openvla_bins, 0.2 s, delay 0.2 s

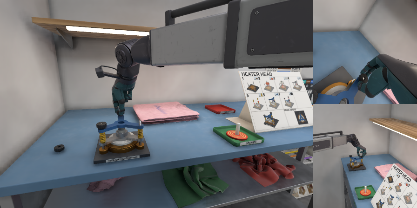R -137 26 552, -1 97 26, -46 -23 86, 20, tips 16 30 122, 24 64 122, 6 65 123, -8 28 66, -16 31 57. Base. Camera 291, 2 -96 -26

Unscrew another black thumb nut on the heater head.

129 128 128 130 46 105 14 128 128 128 128 128 128 128 128 128 128 128 128 128 128 128 128 128 128
